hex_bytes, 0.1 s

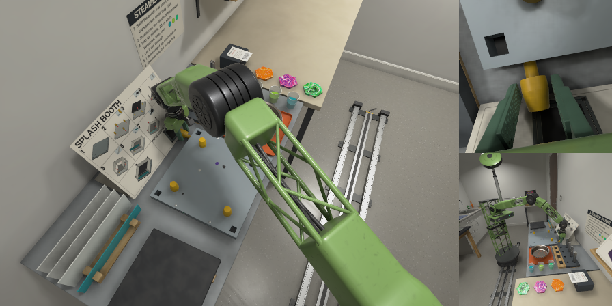R -181 927 677, 13 99 -5, -37 0 -93, 41. Base. Camera 938, 1 84 54, 100 -2 0

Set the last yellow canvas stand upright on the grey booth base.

7FE7FE807800800800FCD800800800
